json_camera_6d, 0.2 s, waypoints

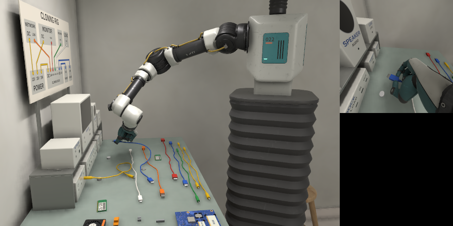R -242 140 1270, -50 82 28, 19 -22 96, 4, tips 18 33 106, 18 60 108, 7 45 63, -10 43 55, -23 42 51. Base. Camera 470, 0 -98 -21
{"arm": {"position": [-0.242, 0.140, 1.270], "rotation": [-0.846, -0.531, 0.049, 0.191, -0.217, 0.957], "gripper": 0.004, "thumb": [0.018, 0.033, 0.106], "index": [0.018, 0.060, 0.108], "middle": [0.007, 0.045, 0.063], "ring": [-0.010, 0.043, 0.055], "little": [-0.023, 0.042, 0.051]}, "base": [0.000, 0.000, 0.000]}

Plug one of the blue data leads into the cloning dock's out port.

{"arm": {"position": [-0.241, 0.140, 1.269], "rotation": [-0.846, -0.532, 0.048, 0.191, -0.218, 0.957], "gripper": 0.000, "thumb": [0.019, 0.039, 0.103], "index": [0.020, 0.051, 0.103], "middle": [0.007, 0.045, 0.063], "ring": [-0.010, 0.044, 0.056], "little": [-0.022, 0.042, 0.051]}, "base": [-0.004, -0.003, 0.026]}
